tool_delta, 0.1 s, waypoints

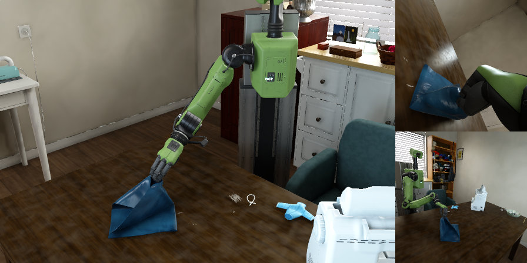R -144 744 1214, -48 87 -11, -22 -24 -94, 0, tips 16 47 120, 16 60 125, 4 58 125, -12 53 122. Camera 857, -1 42 91, 100 2 0

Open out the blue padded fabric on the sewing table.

R487457504497503510500t503521489i504479492m501491495r500500500
